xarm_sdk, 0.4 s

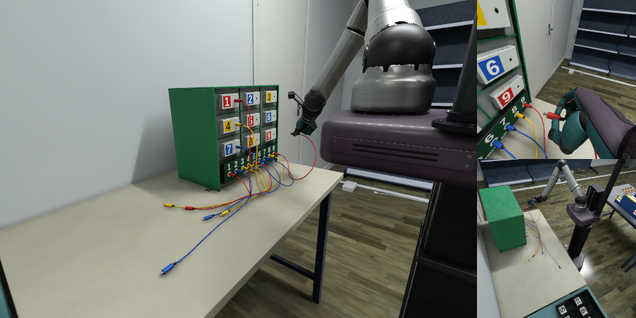R 447 -382 190, 51 0 -86, 5 -100 3, 2, tips 18 34 106, 19 57 108, 6 45 63, -10 43 56, -22 41 51. Base. Camera -9 576 418, 61 -73 -31, -77 -63 -3
arm.set_servo_cartesian([447.3, -381.7, 190.4, 178.2, -30.6, 4.0])
arm.set_gripper_position(14)
arm.move_thumb(18.3, 34.4, 105.9)
arm.move_index(19.4, 56.6, 108.1)
arm.move_middle(6.4, 45.4, 62.9)
arm.move_ring(-10.0, 43.4, 55.8)
arm.move_little(-21.9, 41.5, 50.9)
base.move(0.0, 0.0, 0.0)

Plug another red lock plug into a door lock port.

arm.set_servo_cartesian([517.8, -439.8, 166.9, 177.4, -30.8, -1.4])
arm.set_gripper_position(0)
arm.move_thumb(19.2, 43.8, 101.5)
arm.move_index(20.4, 47.2, 102.6)
arm.move_middle(6.4, 45.5, 62.9)
arm.move_ring(-10.1, 43.6, 55.5)
arm.move_little(-21.3, 40.8, 51.5)
base.move(0.2, 0.0, 0.0)
